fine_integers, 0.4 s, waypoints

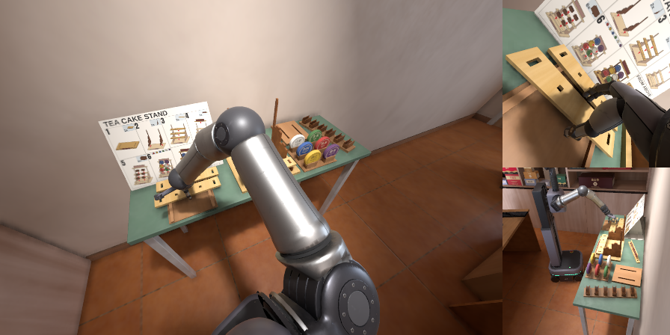R 592 -109 45, 0 0 -100, 96 -27 0, 64, tips 13 1 105, 20 77 105, 5 77 105, -8 34 55. Base. Head -39 47. Camera 113 -52 610, 53 -44 -73, -63 -77 0
59246,-10864,4545,-25077,-18919,54,6369,1286,91,10471,1990,7719,10534,542,7722,10530,-814,3359,5538,0,0,0,-6876,8131

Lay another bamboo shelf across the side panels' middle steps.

59800,-10901,3840,-24886,-19117,-76,6335,1297,94,10473,1987,7738,10532,540,7743,10531,-816,3358,5548,-6,-7,0,-6876,8131
